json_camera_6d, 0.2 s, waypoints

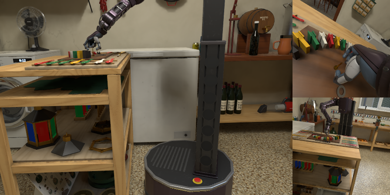R -316 -274 1243, -2 99 10, -98 -4 22, 29, tips 13 11 91, 13 67 91, 5 37 63, -8 34 55, -18 32 50. Base. Camera 944, -2 -96 -27
{"arm": {"position": [-0.316, -0.274, 1.243], "rotation": [-0.220, 0.096, -0.971, -0.975, -0.043, 0.217], "gripper": 0.029, "thumb": [0.013, 0.011, 0.091], "index": [0.013, 0.067, 0.091], "middle": [0.005, 0.037, 0.063], "ring": [-0.008, 0.034, 0.055], "little": [-0.018, 0.032, 0.050]}, "base": [0.000, 0.000, 0.000]}

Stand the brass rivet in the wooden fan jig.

{"arm": {"position": [-0.315, -0.269, 1.244], "rotation": [-0.221, 0.096, -0.971, -0.975, -0.043, 0.217], "gripper": 0.022, "thumb": [0.014, 0.016, 0.091], "index": [0.014, 0.062, 0.091], "middle": [0.005, 0.036, 0.062], "ring": [-0.008, 0.034, 0.055], "little": [-0.017, 0.032, 0.050]}, "base": [0.000, 0.000, 0.000]}
